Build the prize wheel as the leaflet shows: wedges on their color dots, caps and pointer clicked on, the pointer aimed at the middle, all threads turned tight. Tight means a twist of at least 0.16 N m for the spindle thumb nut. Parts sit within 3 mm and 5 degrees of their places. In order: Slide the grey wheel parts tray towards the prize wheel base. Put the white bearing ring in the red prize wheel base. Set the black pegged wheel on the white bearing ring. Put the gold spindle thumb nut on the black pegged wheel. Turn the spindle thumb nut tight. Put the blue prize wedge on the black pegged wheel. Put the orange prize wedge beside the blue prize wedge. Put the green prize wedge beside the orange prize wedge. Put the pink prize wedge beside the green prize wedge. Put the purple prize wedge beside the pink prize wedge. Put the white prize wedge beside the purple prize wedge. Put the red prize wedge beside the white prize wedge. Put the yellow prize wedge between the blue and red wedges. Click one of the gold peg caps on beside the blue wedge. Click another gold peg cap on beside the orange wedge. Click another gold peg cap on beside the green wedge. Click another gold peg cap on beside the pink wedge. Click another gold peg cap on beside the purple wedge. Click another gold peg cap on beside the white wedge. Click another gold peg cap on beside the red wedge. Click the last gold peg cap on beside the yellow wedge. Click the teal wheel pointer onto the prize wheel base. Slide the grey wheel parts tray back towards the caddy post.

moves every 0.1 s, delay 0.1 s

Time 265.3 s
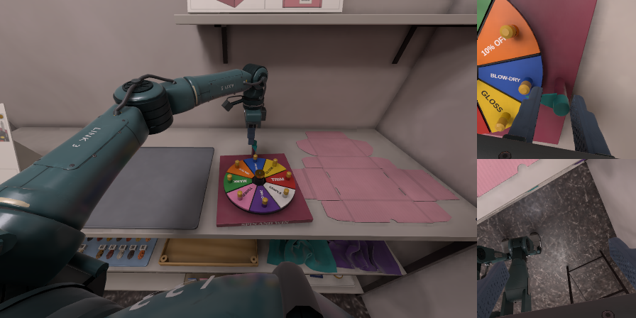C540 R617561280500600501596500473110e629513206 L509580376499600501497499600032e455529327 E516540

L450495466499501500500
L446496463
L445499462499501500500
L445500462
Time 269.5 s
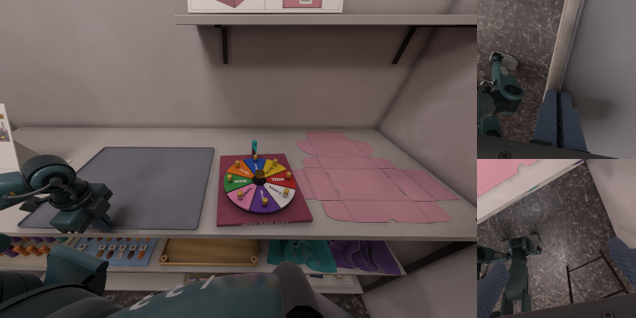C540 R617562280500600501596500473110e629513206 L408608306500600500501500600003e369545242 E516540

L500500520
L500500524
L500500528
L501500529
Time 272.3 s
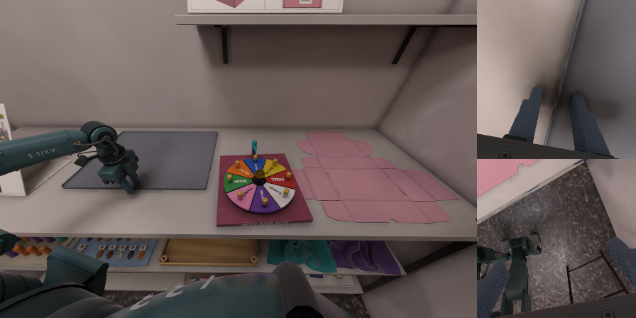C540 R617562280500600501596500473110e629513206 L408608342500600500502500600036e373539277 E516540

hold
hold
hold
hold
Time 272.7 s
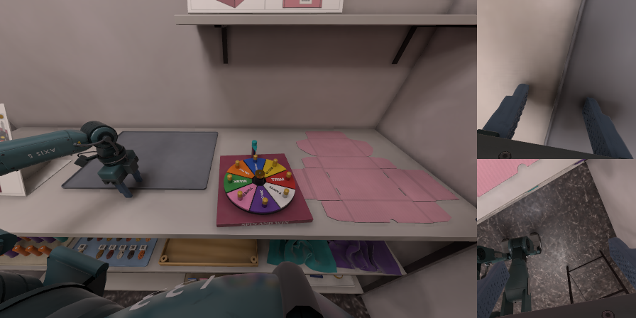C540 R617562280500600501596500473110e629513206 L408608341500600500502500600060e373539277 E516540

L500498500
L500493500
L500485500
L500476500
L499467500
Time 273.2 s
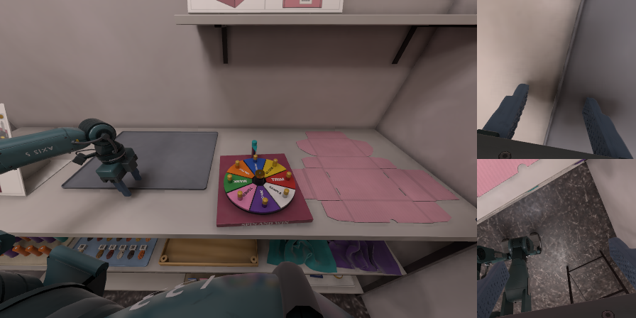C540 R617562280500600501596500473110e629513206 L408605341500600500501500600060e373539276 E516540

L499458500
L498453500
L497457500
L496466499
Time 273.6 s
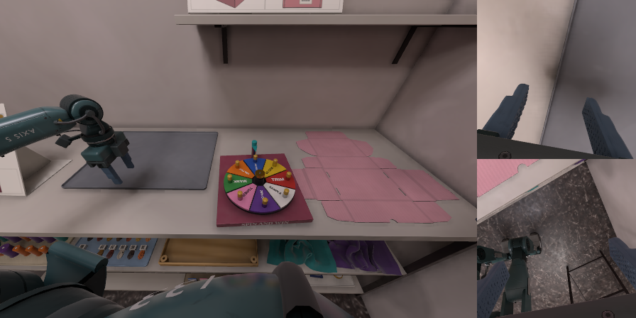C540 R617562280500600501596500473110e629513206 L407589341500600500502500600060e373538275 E516540

L495477499
L495486500
L497494500
hold
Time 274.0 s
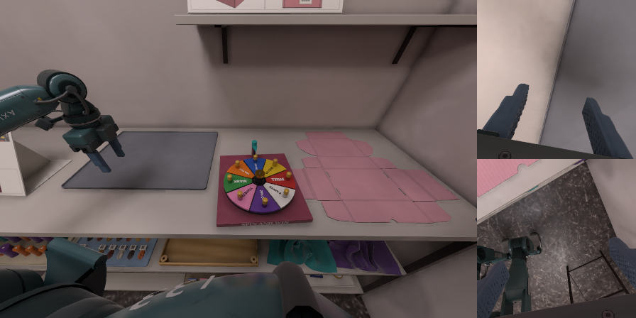C540 R617562280500600501596500473110e629513206 L406578341500600500501500600060e373537275 E516540

L500500500
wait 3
L500501501
hold
hold
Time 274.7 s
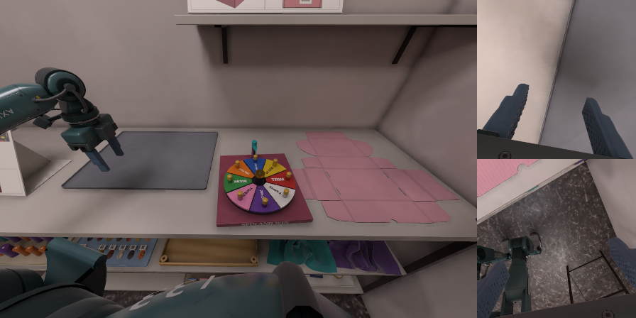C540 R617562280500600501596500473110e629513206 L405577341500600500501500600060e373537275 E516540

hold
hold
hold
hold
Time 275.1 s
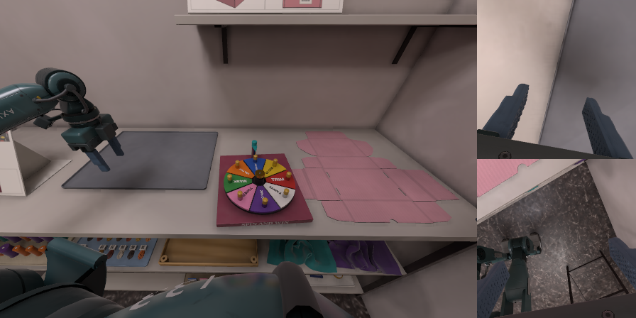C540 R617562280500600501596500473110e629513206 L405577341500600500501500600060e373537276 E516540

hold
hold
hold
hold
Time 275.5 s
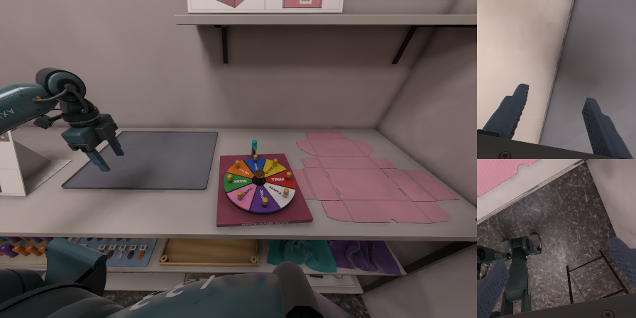C540 R617562280500600501596500473110e629513206 L405577341500600500501500600060e373537276 E516540

done
